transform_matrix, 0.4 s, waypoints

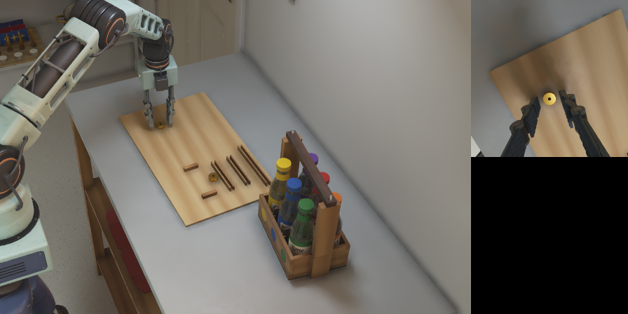R 502 403 44, 0 0 -100, 99 -11 0, 40. Base. Camera 35 -1055 1309, 32 66 -68, 91 -41 3
matrix: 0.109 0.994 -0.005 0.502 0.994 -0.109 -0.003 0.403 -0.004 -0.005 -1.000 0.044; gripper: 0.040
base: 0.000 0.000 0.000

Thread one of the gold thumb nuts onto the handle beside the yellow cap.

matrix: 0.109 0.994 -0.003 0.501 0.994 -0.109 -0.002 0.404 -0.002 -0.003 -1.000 0.034
